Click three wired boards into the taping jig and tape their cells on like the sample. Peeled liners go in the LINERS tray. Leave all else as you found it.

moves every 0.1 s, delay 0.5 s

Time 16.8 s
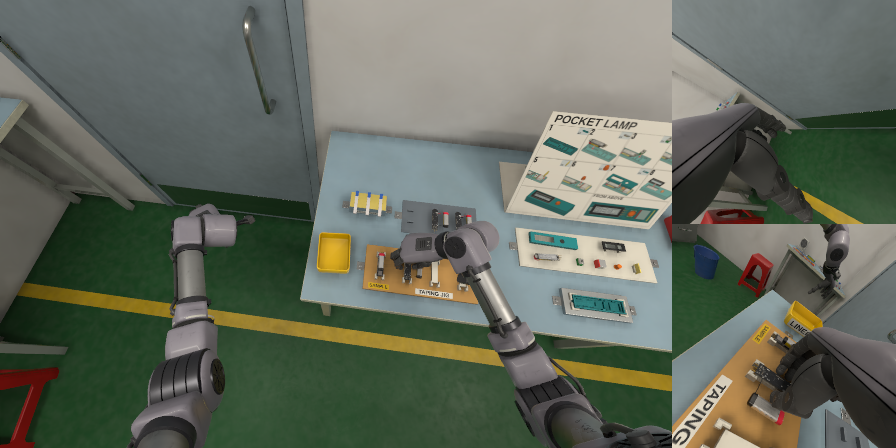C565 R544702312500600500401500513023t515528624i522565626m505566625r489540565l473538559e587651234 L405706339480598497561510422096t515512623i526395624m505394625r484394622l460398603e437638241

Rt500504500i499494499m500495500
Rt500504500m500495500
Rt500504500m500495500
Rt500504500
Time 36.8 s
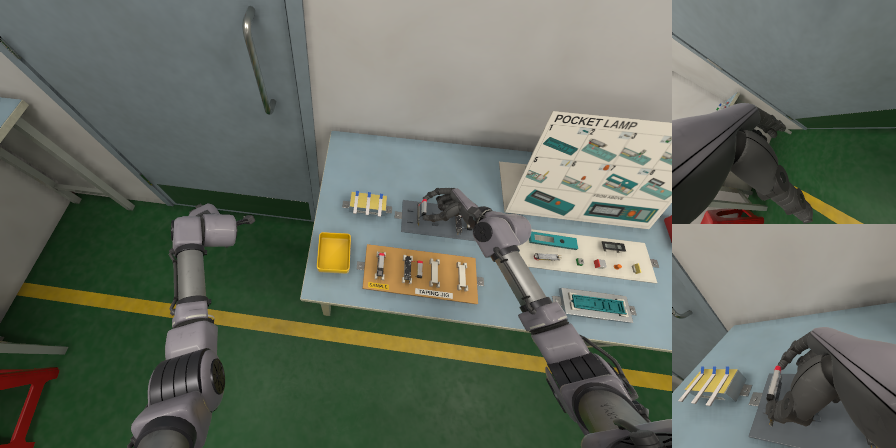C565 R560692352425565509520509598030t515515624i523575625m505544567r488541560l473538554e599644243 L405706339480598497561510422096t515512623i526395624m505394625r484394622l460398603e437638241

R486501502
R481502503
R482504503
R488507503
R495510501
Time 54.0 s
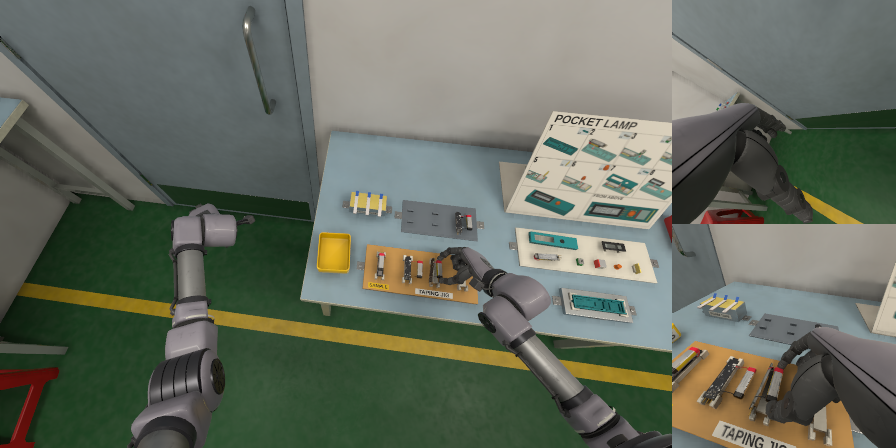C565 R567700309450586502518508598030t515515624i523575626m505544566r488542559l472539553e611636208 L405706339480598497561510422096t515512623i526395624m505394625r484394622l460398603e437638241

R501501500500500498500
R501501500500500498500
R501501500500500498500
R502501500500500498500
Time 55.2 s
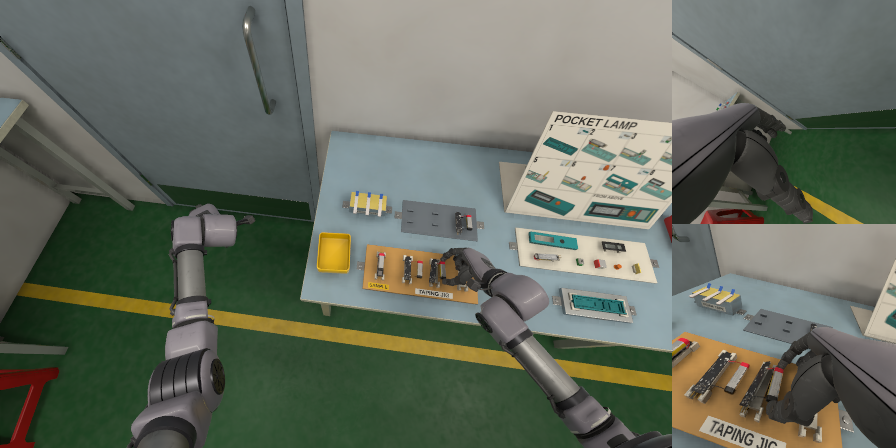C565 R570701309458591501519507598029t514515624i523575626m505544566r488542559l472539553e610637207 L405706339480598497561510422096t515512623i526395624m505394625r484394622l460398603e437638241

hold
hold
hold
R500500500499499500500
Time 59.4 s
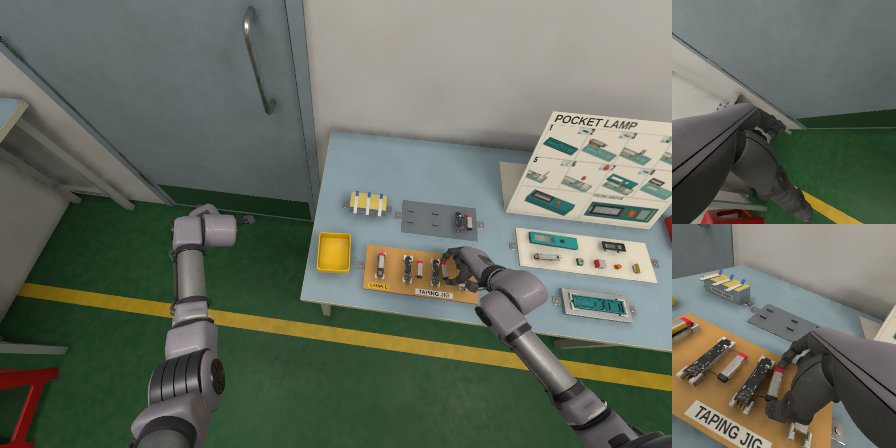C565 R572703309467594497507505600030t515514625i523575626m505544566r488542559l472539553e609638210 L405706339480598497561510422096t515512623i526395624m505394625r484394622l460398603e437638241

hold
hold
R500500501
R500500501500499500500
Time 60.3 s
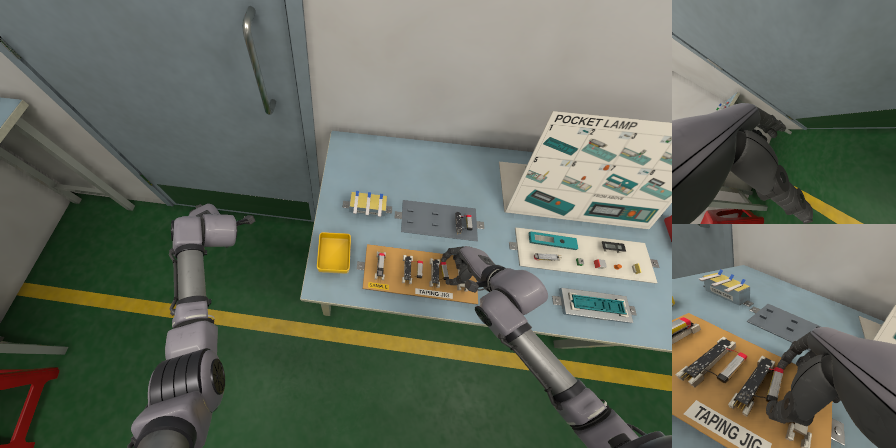C565 R572703310467594497507505600030t514515624i523575626m505544566r488542559l472539553e609638210 L405706339480598497561510422096t515512623i526395624m505394625r484394622l460398603e437638241

R500500501500499500500
R500500501500499500500
R500501501
R500501500501500499500
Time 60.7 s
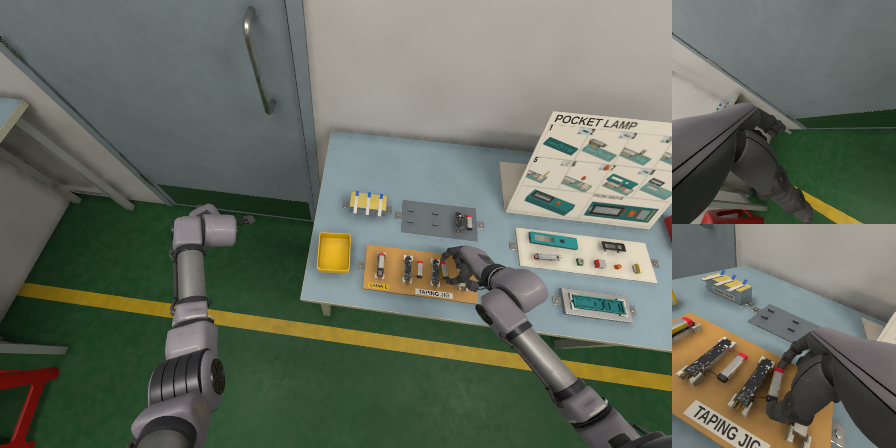C565 R572703310467594496504505600030t514515624i523575626m505544566r488542559l472539553e610638210 L405706339480598497561510422096t515512623i526395624m505394625r484394622l460398603e437638241

hold
R500501499500500499500
R500501500
hold
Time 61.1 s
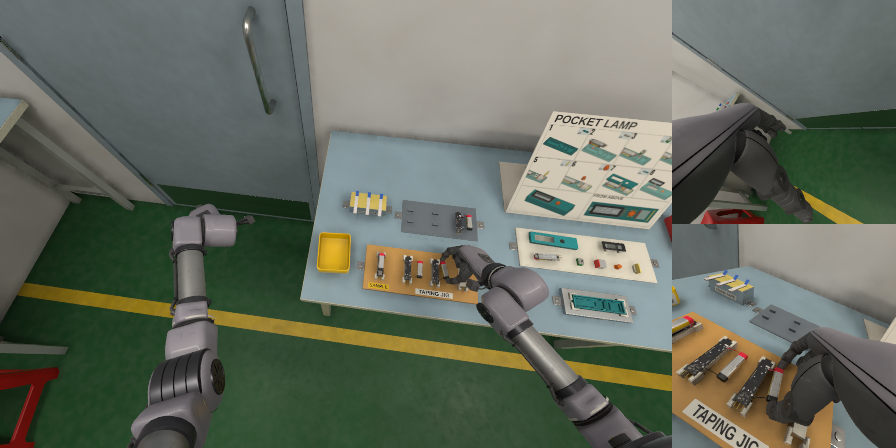C565 R572703310468594496502505600030t514515624i523575626m505544566r488542559l472539553e610638211 L405706339480598497561510422096t515512623i526395624m505394625r484394622l460398603e437638241

hold
hold
hold
hold
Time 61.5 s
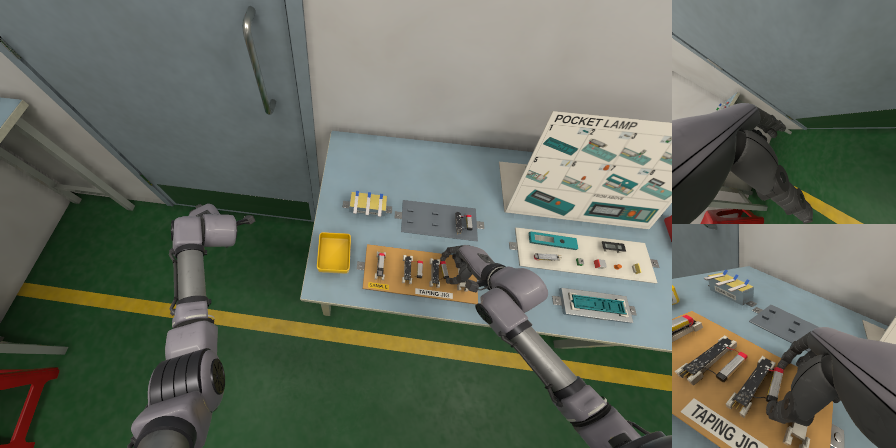C565 R572703310469595497502504600030t514515624i523575625m505544566r488542559l472539553e610638211 L405706339480598497561510422096t515512623i526395624m505394625r484394622l460398603e437638241

hold
Rt502505500i500496500
Rt501502500i500499500
Rt500499500i500501500
hold
Ri500501500
Rt500499500i500502500
Rt500497500i501504500
Rt500495500i501509500m500500502r500499502l500499502
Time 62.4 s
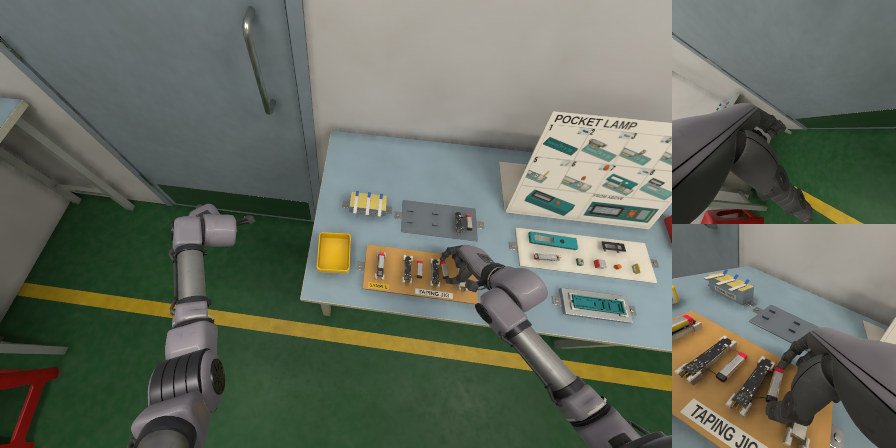C565 R572703310469595497502504600030t515514624i523575626m505544566r488542559l472539553e609638211 L405706339480598497561510422096t515512623i526395624m505394625r484394622l460398603e437638241

Ri501510500m500500505r500499504l500499504
Rt501499500i501510500m500500506r500499505l500499504
R500500500m500500505r500499504l500499504
R500495500m500500503r500499503
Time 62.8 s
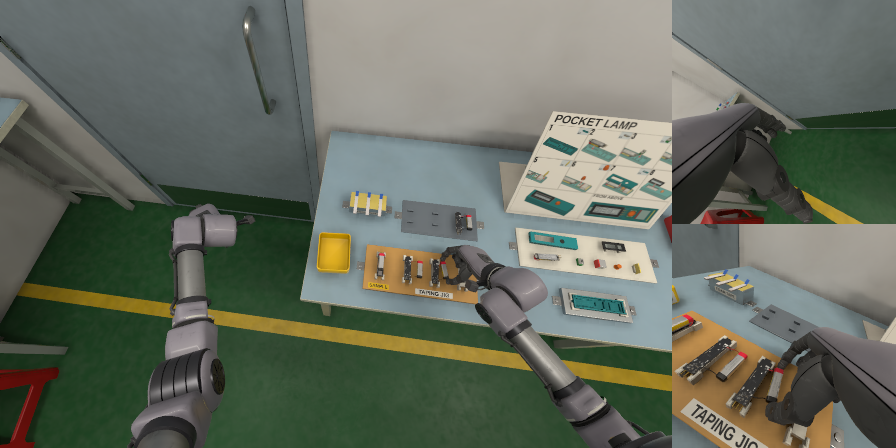C565 R572703310469595497502504600032t514512624i523575625m505544566r488542559l472539553e609638211 L405706339480598497561510422096t515512623i526395624m505394625r484394622l460398603e437638241

R500490500t500501500
R500484500i500497500m500500501
R500481500i500496500r500500501
R500483500
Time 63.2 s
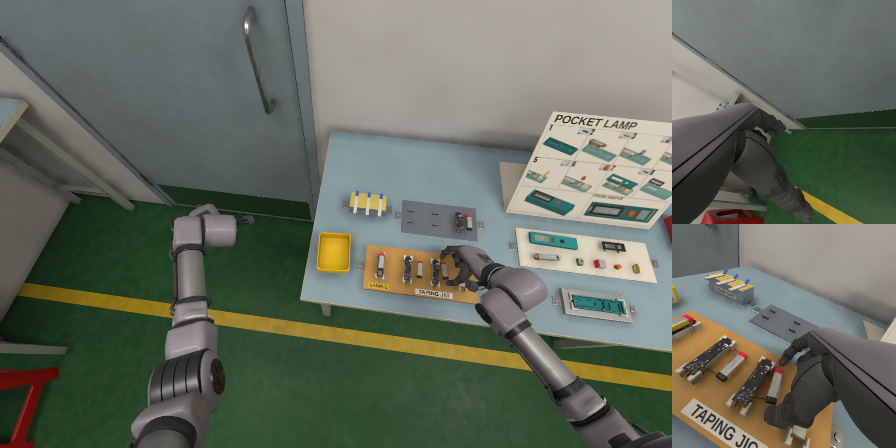C565 R572703310469595496502504600040t514508624i524584625m505543571r489541563l473538557e609638211 L405706339480598497561510422096t515512623i526395624m505394625r484394622l460398603e437638241

R500488500
R499494500
hold
R500499500
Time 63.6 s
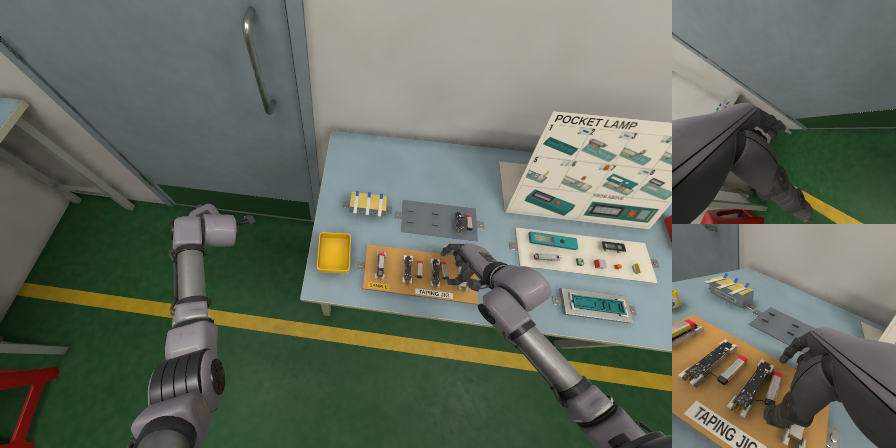C565 R572699310469595496502505600041t515509624i524587625m505543574r489540565l473537559e612636211 L405706339480598497561510422096t515512623i526395624m505394625r484394622l460398603e437638241

hold
hold
hold
Rt500498500i500503501m500500504
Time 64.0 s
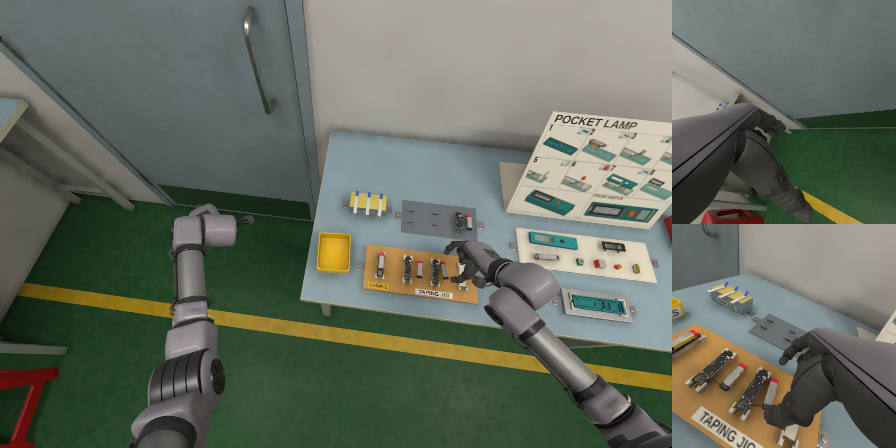C565 R572694310469595496502505600039t515510624i524584625m505543574r489540566l473537559e616633212 L405706339480598497561510422096t515512623i526395624m505394625r484394622l460398603e437638241

Rt500491501i501510502m500504522
Rt500484500i501516500m500525542
Rt500481499i501515499m500549544
Ri501512498m500557528
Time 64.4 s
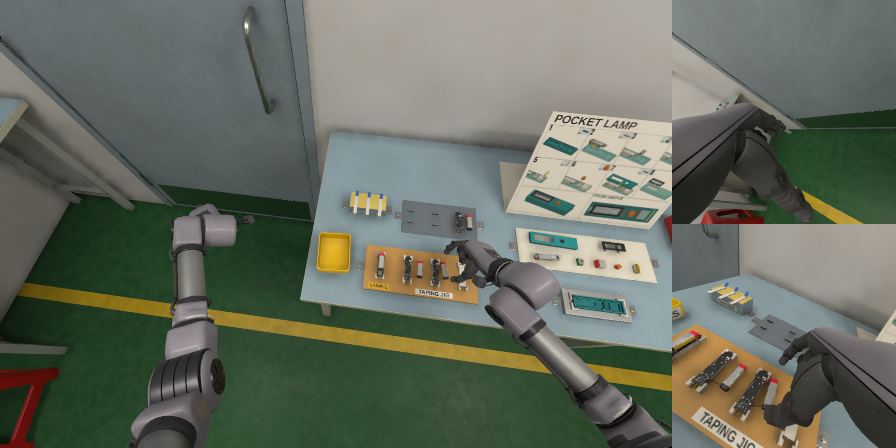C565 R572694310469595496502505600039t515510624i524584625m505543574r489540566l473537559e617632212 L405706339480598497561510422096t515512623i526395624m505394625r484394622l460398603e437638241

Rm500537509
Rm500520500
Rm500507500
Rm500504500
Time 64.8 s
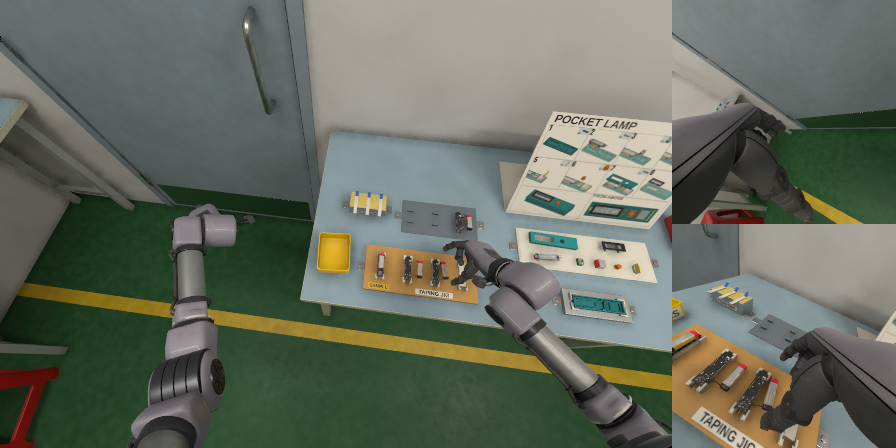C565 R572694310469595496502505600063t515498625i525597626m505555607r489540566l473537559e617632212 L405706339480598497561510422096t515512623i526395624m505394625r484394622l460398603e437638241

hold
Rt500505501i500499500m500499500
R500501500500498499500t500508501i500496500m500496500
R500501500499496498500t500508501i500496500m500495500
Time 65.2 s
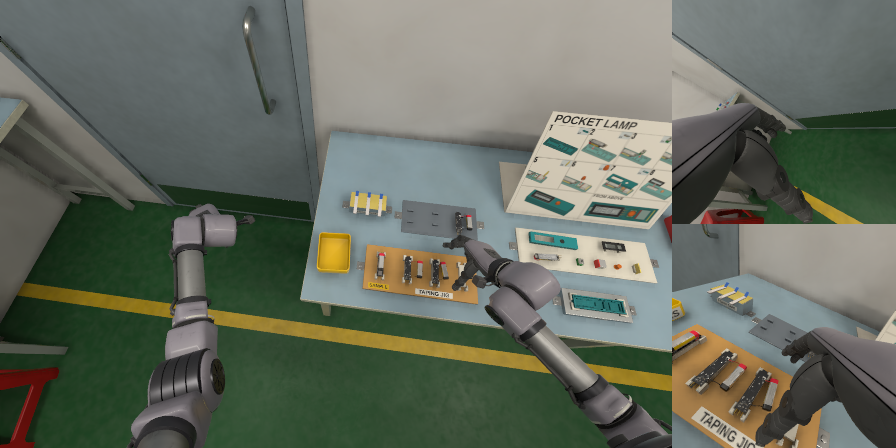C565 R572694310469595496502505600096t515488623i526604625m505604625r489540566l473537559e617632212 L405706339480598497561510422096t515512623i526395624m505394625r484394622l460398603e437638241

R500500500499492497500t500506500i500499499m500495500
R499500499499489495500t500505500i500502498m500495500
R499500498499485494500t500505500i500504498m500495500
R498501498498483494500t500506500i501505498m500495500
R499500498498481494500t500506500i501509498m500495500
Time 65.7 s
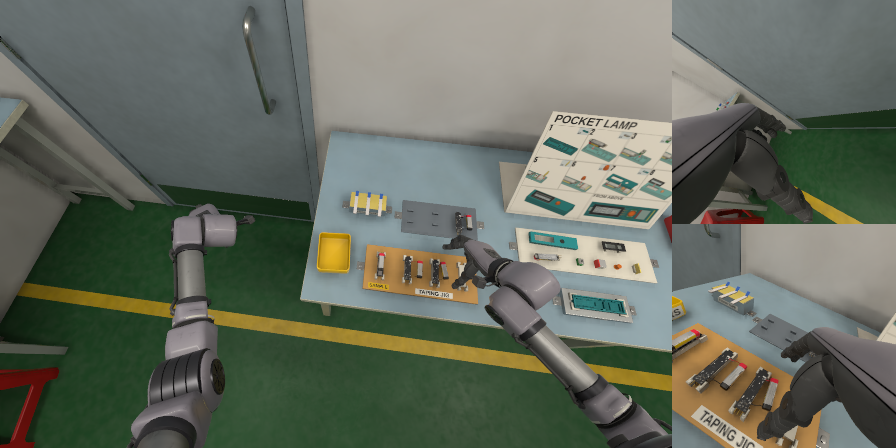C565 R572694310470595496501505600092t515494624i525598627m505604625r489540566l473537559e617632212 L405706339480598497561510422096t515512623i526395624m505394625r484394622l460398603e437638241

R498500498499481494500t500506500m500495500
R497500498500481495500t500505500m500495500
R496500498500481496500t500505500m500495500
R497499498500480496500t500505500m500495500
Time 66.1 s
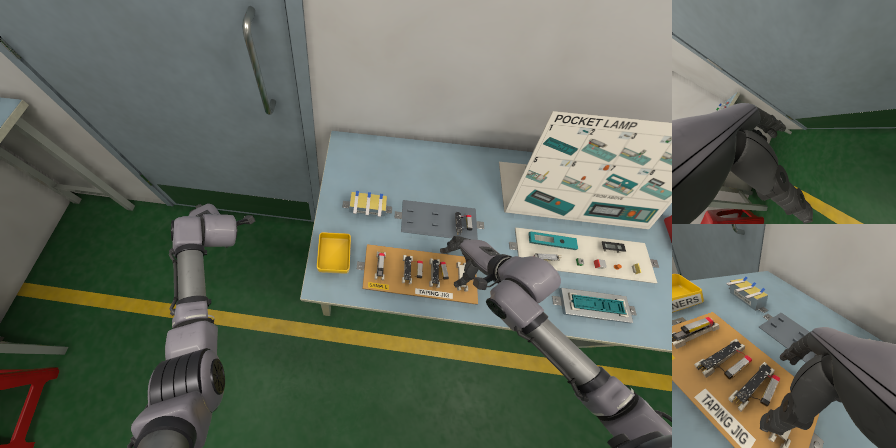C565 R572694309478597490484507598080t515501624i525595627m505597625r489540566l473537559e618632215 L405706339480598497561510422096t515512623i526395624m505394625r484394622l460398603e437638241

R497499498500480497500t500504500m500495500
R496500498501480498500t500504500m500495500
R495500499501480498500t500503500m500495500
R495500499502480499500t500503500m500495500
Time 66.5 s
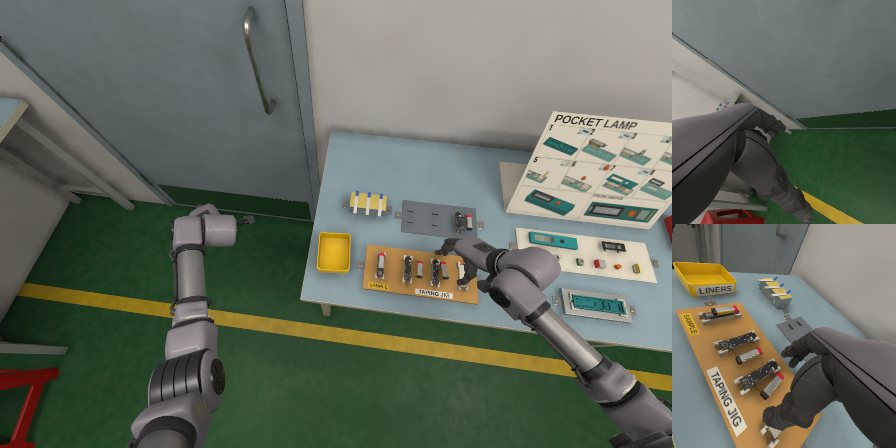C565 R571695308489598484459510590074t515508624i526601626m505591625r489540566l473537559e619631219 L405706339480598497561510422096t515512623i526395624m505394625r484394622l460398603e437638241

R494500500502480500500t500503500m500495500
R495500499503480500500m500495500
R494500500503480501500t500502500m500495500
R494500500504480501500t500502500m500495500
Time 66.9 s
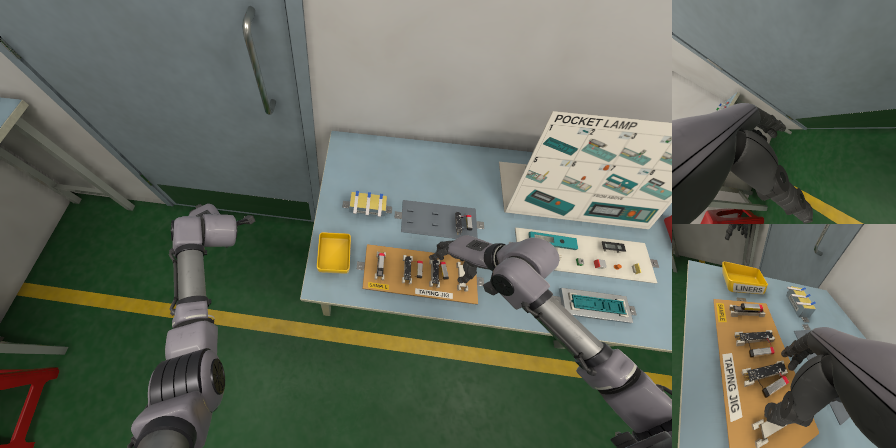C565 R570695307498599483435511575066t515512624i526602626m505585625r489540566l473537559e619631224 L405706339480598497561510422096t515512623i526395624m505394625r484394622l460398603e437638241

R493500500504481502500t500502500m500495500
R493500500505481502500t500502500m500495500
R493501500505481503500t500502500m500495500
R494501501505483503500t500502500m500495500
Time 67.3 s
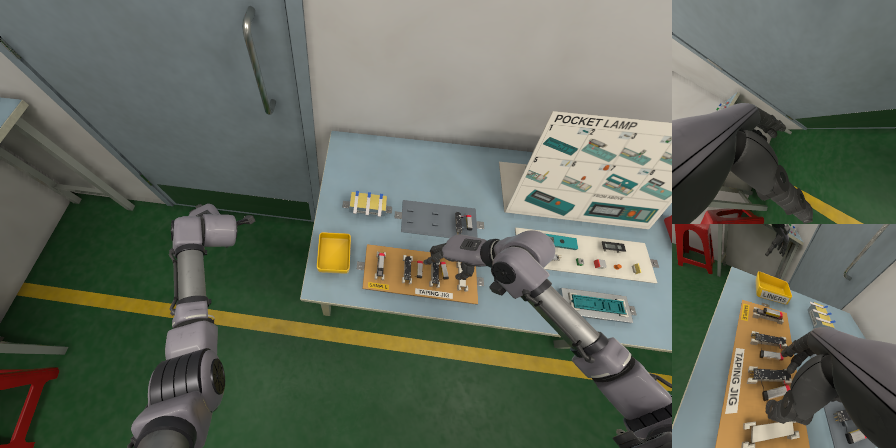C565 R568695307503599487417510554060t515515624i526602626m505579625r489540566l473537559e618632227 L405706339480598497561510422096t515512623i526395624m505394625r484394622l460398603e437638241

R495502501504486503500t500502500m500495500
R497506500502491502500t500502500m500495500
R498510500501495501500t500502500m500495500
R499509500t500502500m500495500
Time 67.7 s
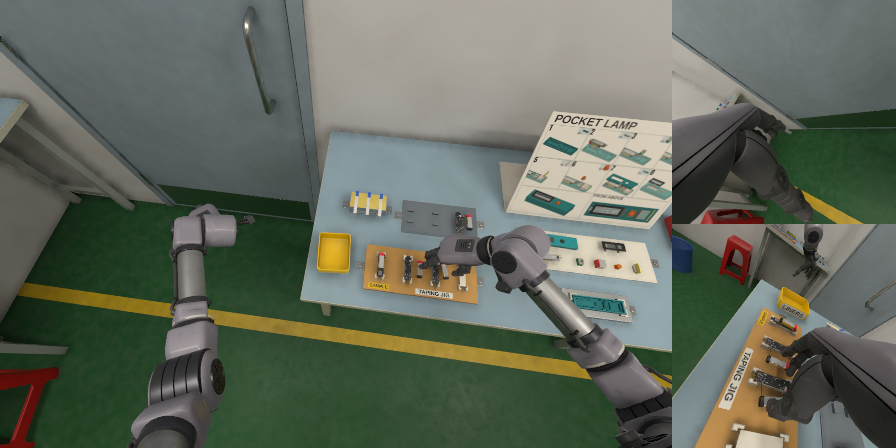C565 R565695307503600495405504530055t515518624i526602626m505573625r489540566l473537559e617633230 L405706339480598497561510422096t515512623i526395624m505394625r484394622l460398603e437638241

Rt499502500m500495500
Rt499502500m500495500
Rt500503500m500495500
Rm500495500
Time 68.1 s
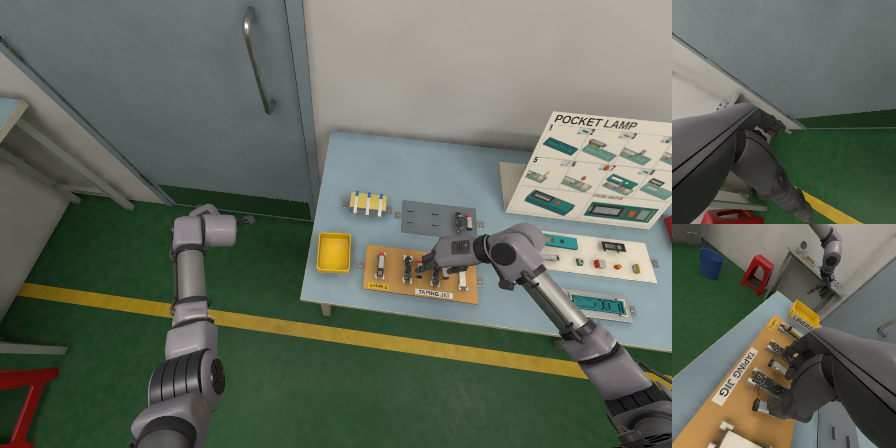C565 R563696308500600499401500513050t516520624i526602626m505567625r489540566l473537559e614635232 L405706339480598497561510422096t515512623i526395624m505394625r484394622l460398603e437638241

Rt500503500m500495500
Rt500503500m500495500
Rt500503500m500495500
Rt500503500m500495500
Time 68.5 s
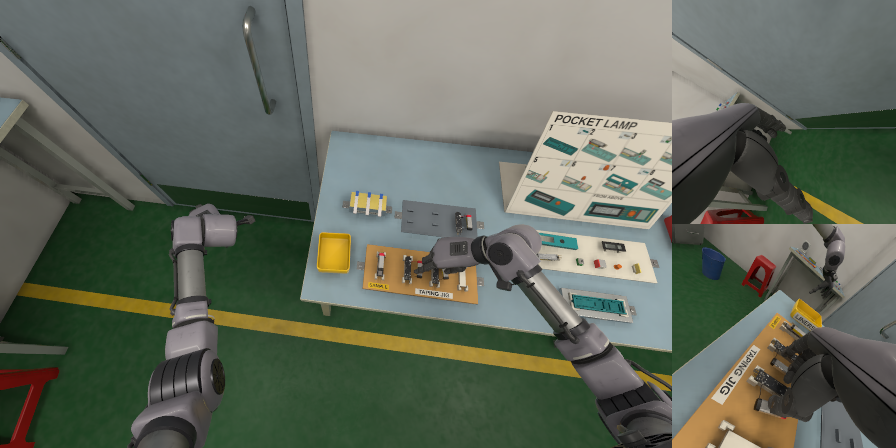C565 R563698308500600500401500512044t515522624i526602626m505561625r489540566l473537559e612637232 L405706339480598497561510422096t515512623i526395624m505394625r484394622l460398603e437638241

Rt500503500
Rt500503500
Rt500503500
Rt500503500
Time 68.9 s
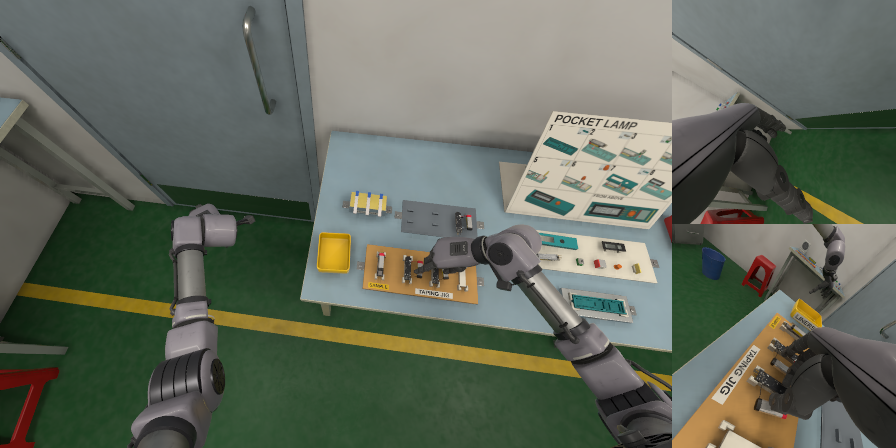C565 R563698308500600500401500512038t515525624i526602626m505554625r489540566l473537559e613637232 L405706339480598497561510422096t515512623i526395624m505394625r484394622l460398603e437638241

R500501500t500503500
R499504500t500503500
R499507500t500503500
R499508500t500503500
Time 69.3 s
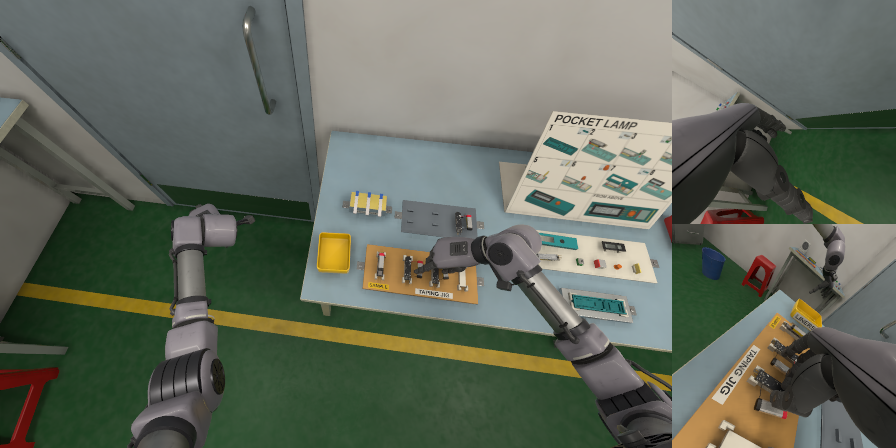C565 R563698308500600500401500512033t515529624i526602626m505550625r489540566l473537559e613637232 L405706339480598497561510422096t515512623i526395624m505394625r484394622l460398603e437638241

R500508500t500503500
R501509500t500503500
R502511500t500504500
R503513500
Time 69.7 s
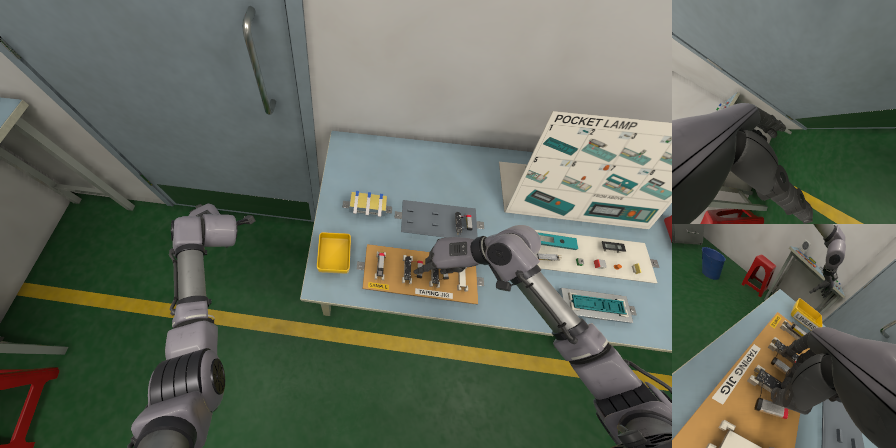C565 R563699308500600500401500512029t515532624i526602626m505550625r489540566l473537559e612637232 L405706339480598497561510422096t515512623i526395624m505394625r484394622l460398603e437638241

R503513499t499505499
R502513499
hold
Rt499504500
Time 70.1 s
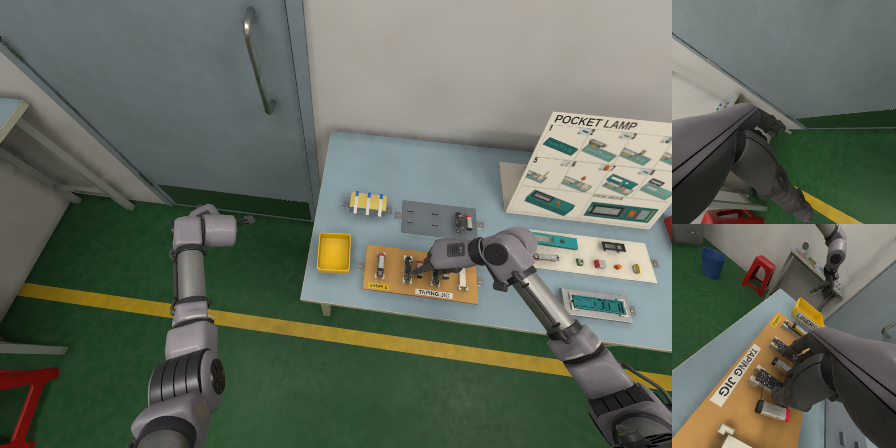C565 R562700308500600500401499512026t515534625i526602626m505547622r489540566l473537559e610639232 L405706339480598497561510422096t515512623i526395624m505394625r484394622l460398603e437638241

R502513499
hold
Rt499502499i500501500m500505503
R501512499t499506497i500499500m500503502r500500498l500500499
R501505499t499507497i500498501m500502502r500500497l500500498
R501496500l500500497
R504484505t499498499m500516503r500500497
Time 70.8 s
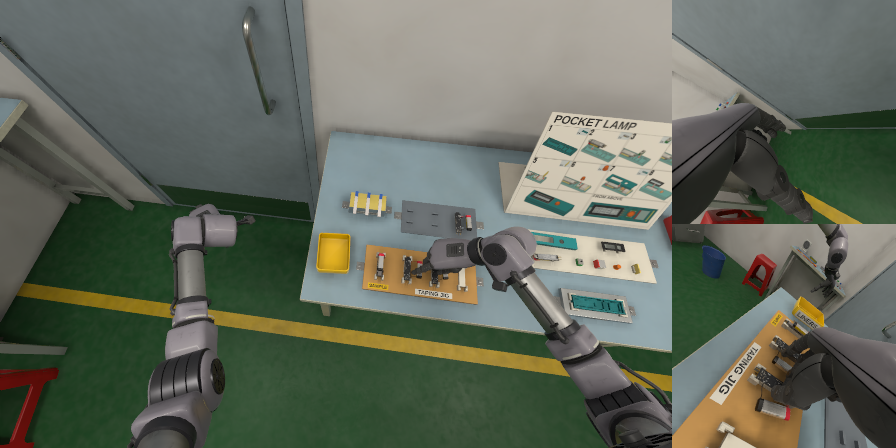C565 R563701308500600501401500512024t516535625i526602626m505547622r489540566l473537559e609639232 L405706339480598497561510422096t515512623i526395624m505394625r484394622l460398603e437638241

R508476514t500497499i500498500m500515501r500500497l500500498
R516480530500499500500t500497500i500498501m500511500l500500498
R523492542t500489502i500502499m500508501r500500504l500500504
R526498549500499500500i500499499l500500504
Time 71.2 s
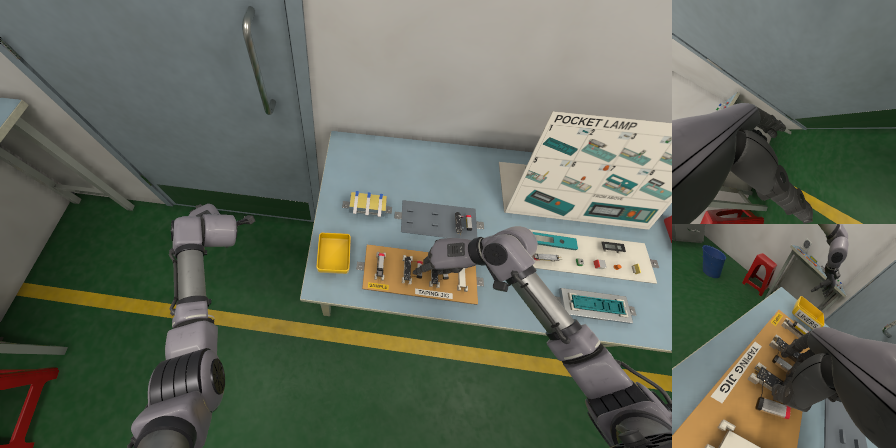C565 R563700308501600500401500512022t516537623i525601626m505548622r489540564l473537558e610639232 L405706339480598497561510422096t515512623i526395624m505394625r484394622l460398603e437638241

R529500551500499500500i500495499
R529500551i499492499
R526500548500499499500i499490500
R523502541i499490500
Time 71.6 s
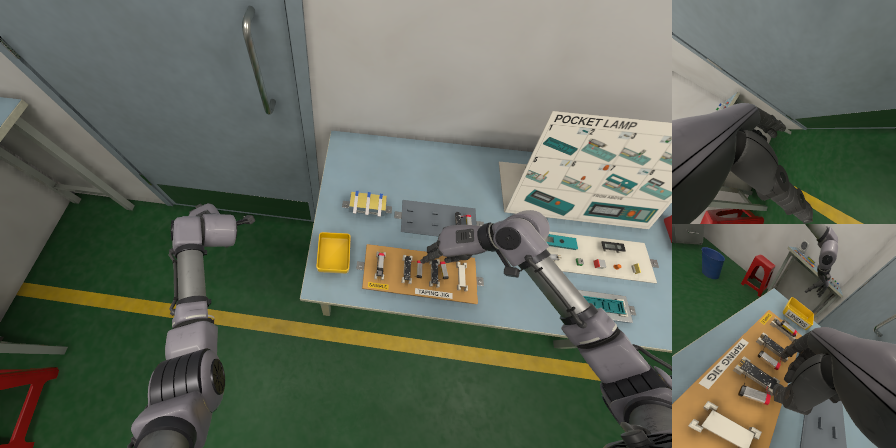C565 R567693316500600500401500511029t515536622i525599626m505563624r489540561l473537555e614634238 L405705339480598497561510422096t515512623i526395624m505394625r484394622l460398603e437638241

R519504535501499499500i499489500
R514507523i499489500
R508508513i499489500
R503506505500500499500i499489500
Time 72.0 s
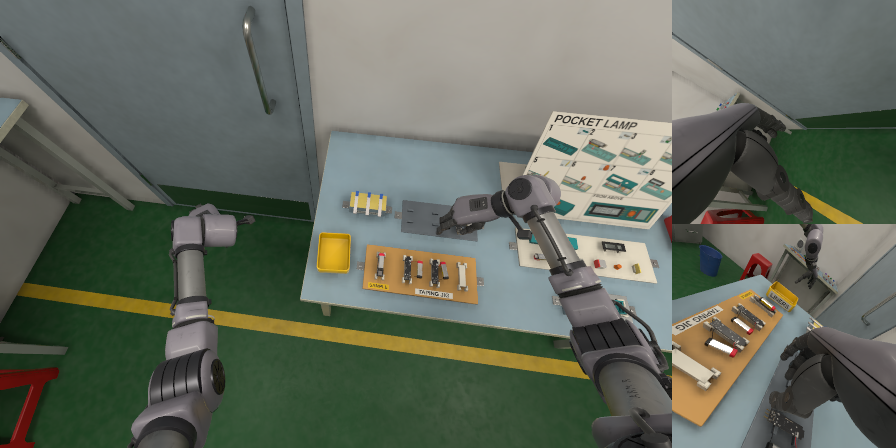C565 R579693337499600499401500510038t515526624i525592625m505567625r489540566l473537559e607634256 L405705339480598497561510422096t515512623i526395624m505394625r484394622l460398603e437638241

Rt500499500i499493500
Rt500505499i500501500m500498499
Rt499500500i500499500m500500501
R500500500i500496500m500501500
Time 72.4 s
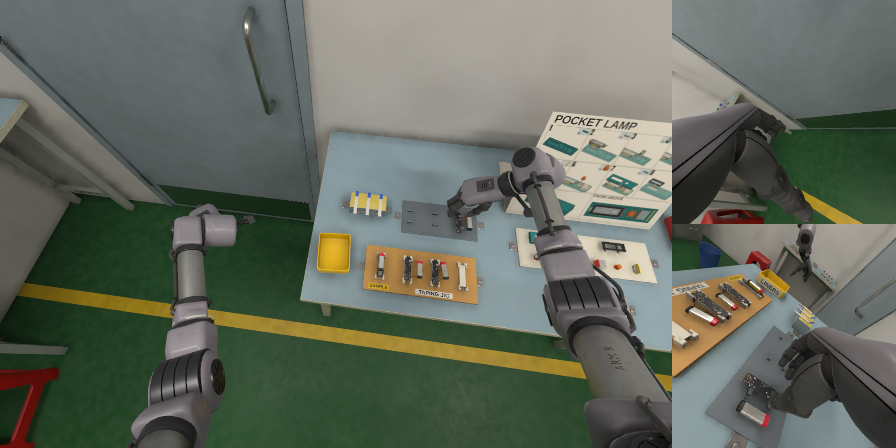C565 R586695350500600500400500509032t515526624i523579625m505567625r489540566l473537559e597630273 L405705339480598497561510422096t515512623i526395624m505394625r484394622l460398603e437638241

Rt500502500i500496500m500499500
Rt500499500i500497500m500501500
hold
Rm500501500
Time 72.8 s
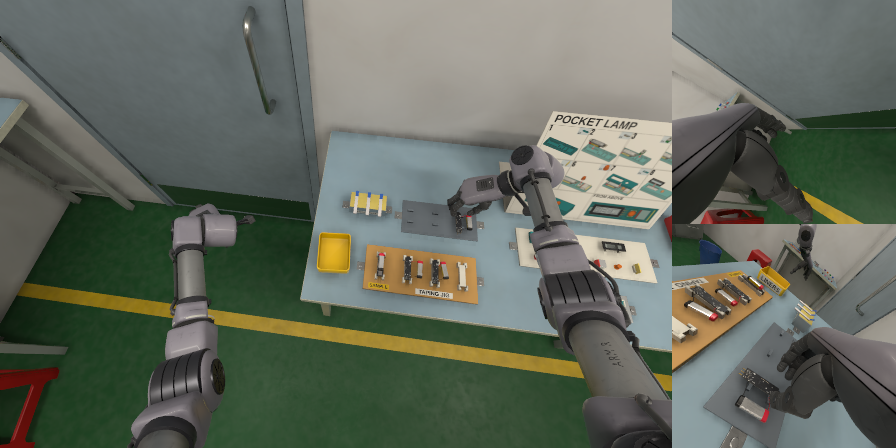C565 R586696351500600500400500509027t515528624i523572625m505566625r489540566l473537559e595629275 L405706339480598497561510422096t515512623i526395624m505394625r484394622l460398603e437638241

hold
hold
R499506497500499501500
R499512495
R499516494
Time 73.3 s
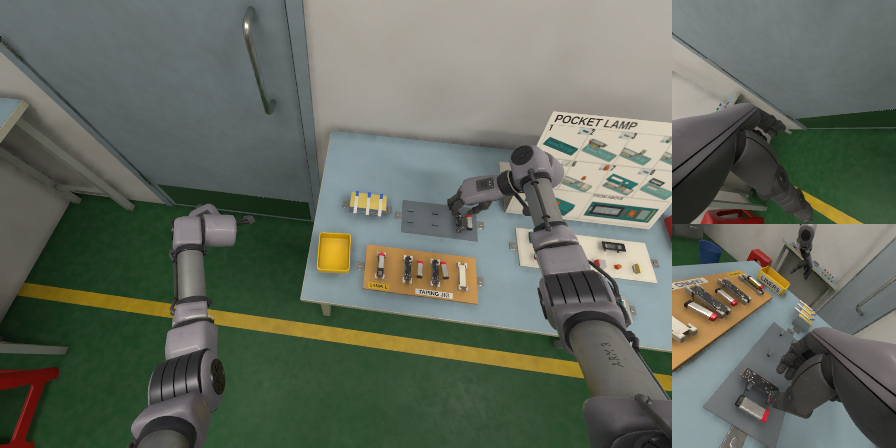C565 R586696351501600500400501509026t515527624i522568625m505568625r489540566l473537559e595629275 L405706339480598497561510422096t515512623i526395624m505394625r484394622l460398603e437638241

R499515495
R500513497
R500510499
hold
R499502501
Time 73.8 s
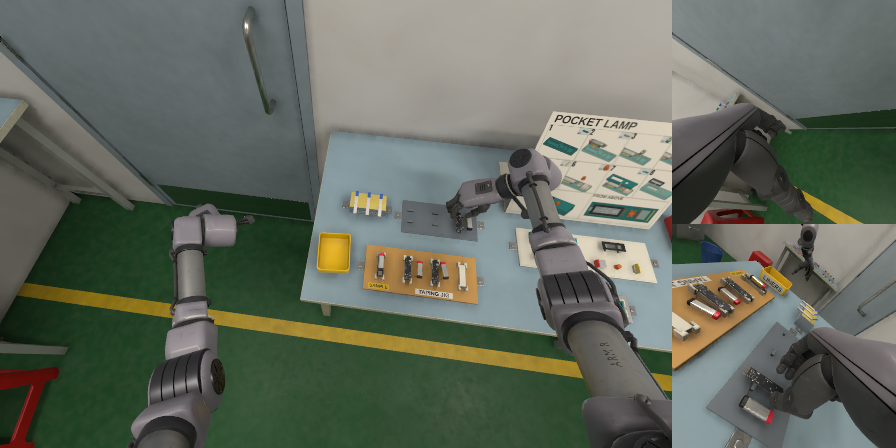C565 R586699349500600500400500508026t515526624i522568625m505568625r489540566l473537559e594630275 L405706339480598497561510422096t515512623i526395624m505394625r484394622l460398603e437638241

hold
R500500500t500503500i500497500m500497500
Rt500505500i500495500m500495500
hold
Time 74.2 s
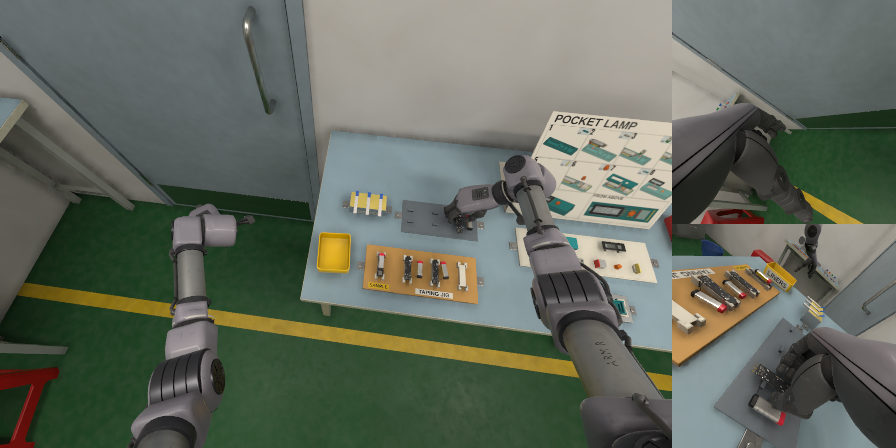C565 R586704348500600500400500508026t515527624i522568625m505568625r489540566l473537559e592630276 L405706339480598497561510422096t515512623i526395624m505394625r484394622l460398603e437638241

Rt500504500i500495500m500495500
Rt500504500i500495500m500495500
Rt500504500i500495500m500495500
Rt500501500i500499500m500499500
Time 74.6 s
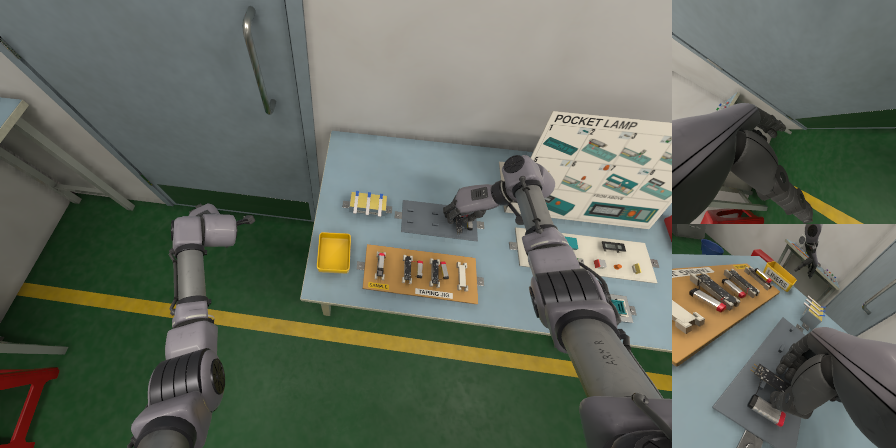C565 R585704348500600500400500508023t515528624i522566625m505566625r489540566l473537559e592630276 L405706339480598497561510422096t515512623i526395624m505394625r484394622l460398603e437638241

Rt501506498i500498498m500498498r500500499l500500499
Rt501510497i500496498m500496498r500500497l500500498
Rt501512496i500494498m500495497l500500497
Rm500495498r500500497
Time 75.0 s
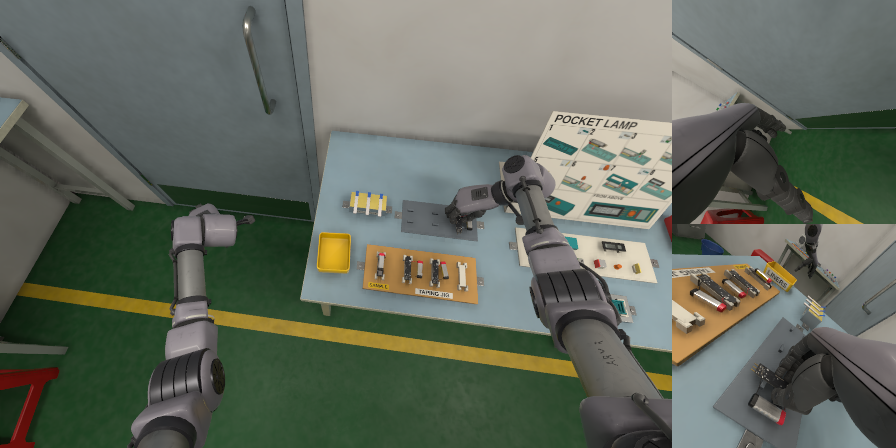C565 R586704348500600500400500508015t515532625i522561626m505561626r489540566l473537559e592630276 L405706339480598497561510422096t515512623i526395624m505394625r484394622l460398603e437638241

Rm500494498r500500497l500500498
Rl500500498
Rr500500497l500500498
hold
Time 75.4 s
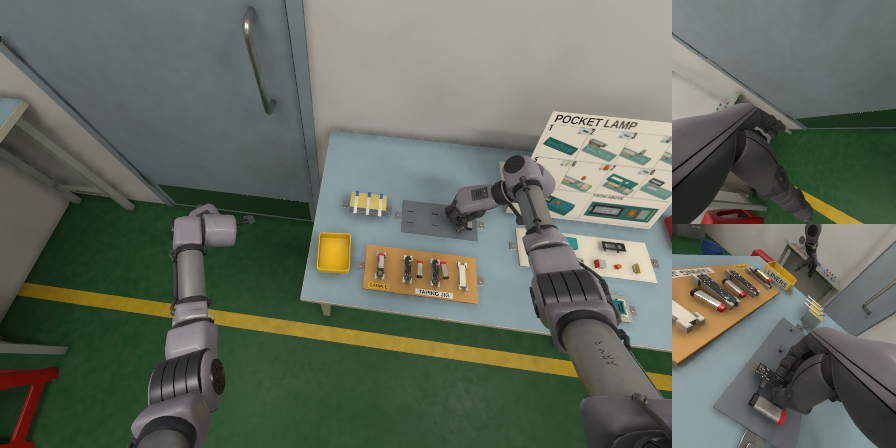C565 R586704348500600500400500508013t515533624i522561625m505561625r489540564l473538558e592630276 L405706339480598497561510422096t515512623i526395624m505394625r484394622l460398603e437638241

R500497500r500501497l500501498
R500491500
R500483500
R500475500r500501499l500501498
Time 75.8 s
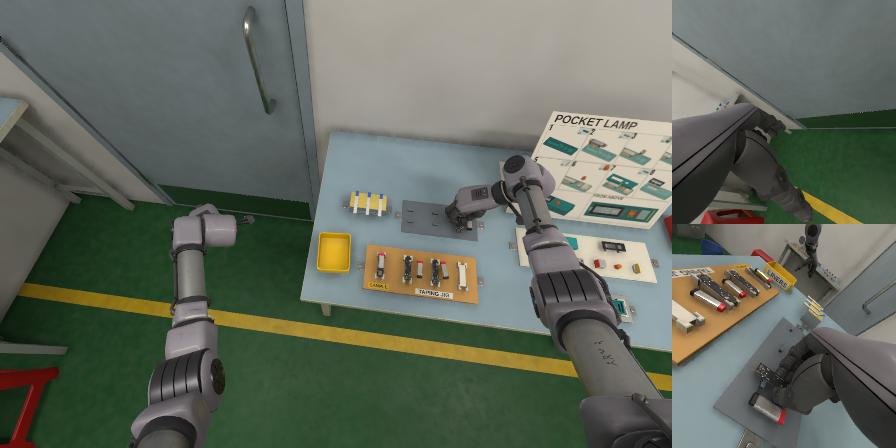C565 R586704348500600500400500508013t515533624i522561625m505560625r489540561l473538555e592630276 L405706339480598497561510422096t515512623i526395624m505394625r484394622l460398603e437638241

R501471495
R502471485500501500500
R502478470r500501499l500501499
R502490455500501501500
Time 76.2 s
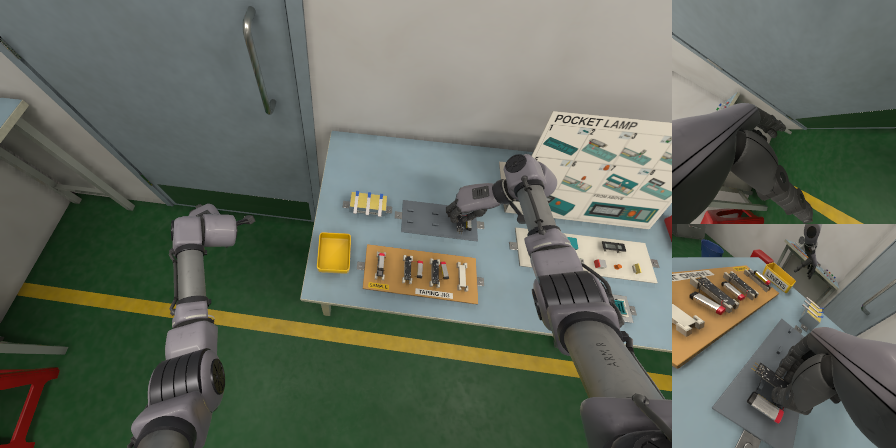C565 R586701348500600500400500508013t515533624i522561625m505560625r488541557l473538553e593631275 L405706339480598497561510422096t515512623i526395624m505394625r484394622l460398603e437638241

R501500447500501501500
R501503444
R501502447500501501500
R501502451
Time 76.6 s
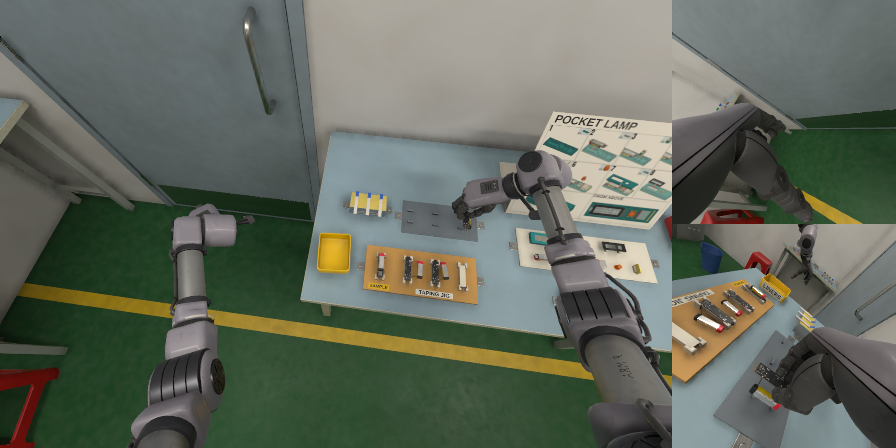C565 R586690345500600500400500509013t515533624i522561625m505560625r488542557l472539551e601631268 L405705339480598497561510422096t515512623i526395624m505394625r484394622l460398603e437638241

R501505459499501501500
R501509470
R500514482500501501500
R500518492
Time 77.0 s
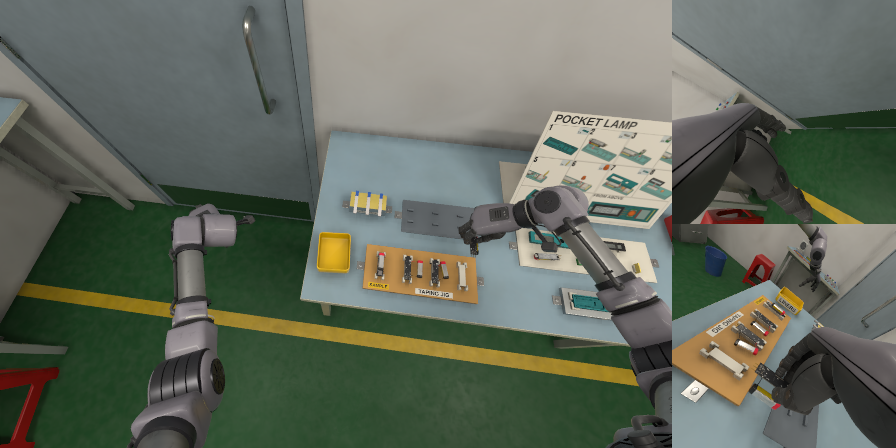C565 R586689323500600501400500510013t515533624i522561625m505560625r488543556l472540551e621624249 L405706339480598497561510422096t515512623i526395624m505394625r484394622l460398603e437638242

R498518498
R495514500
R493510502
R492507502
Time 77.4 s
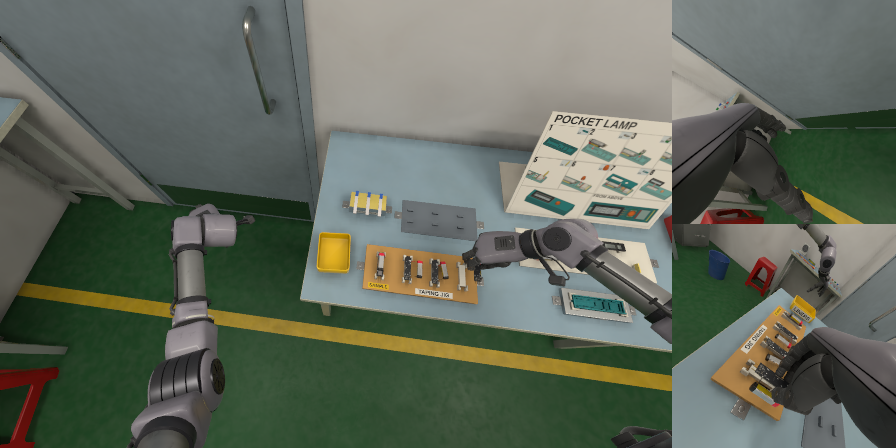C565 R587692308500600500401500511013t515533624i522561625m505560625r488543556l472540551e634608240 L405706339480598497561510422096t515512623i526395624m505394625r484394622l460398603e437638241

R491505502
R492503501
R494502501
hold
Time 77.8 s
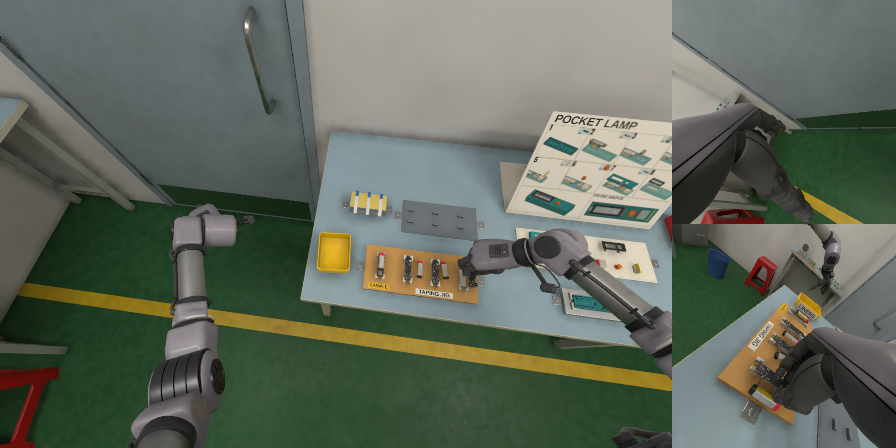C565 R586698307499600500401499512013t515533624i522561625m505560625r488543556l472540551e631615236 L405706339480598497561510422096t515512623i526395624m505394625r484394622l460398603e437638241

hold
hold
hold
hold
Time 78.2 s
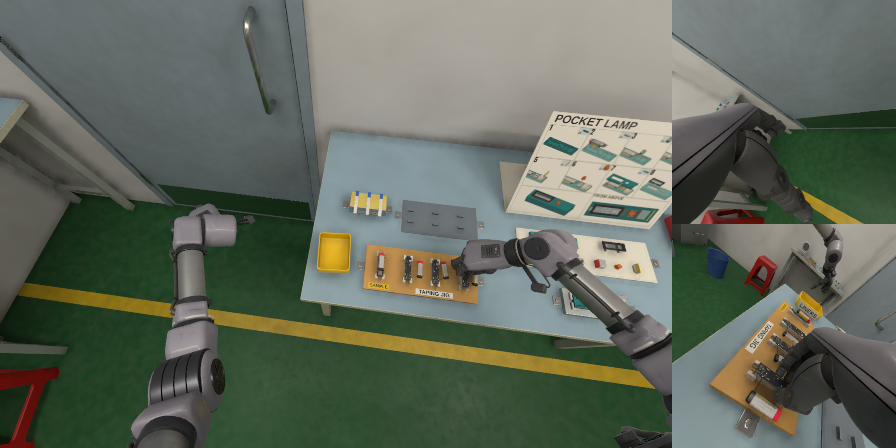C565 R582700307499600500401499511013t515533624i522561625m505560625r488543556l472540551e627622235 L405706339480598497561510422096t515512623i526395624m505394625r484394622l460398603e437638241

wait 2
R500501500500499500500
R500501499500498500500
R500502499
R500503500500499500500
R500503500
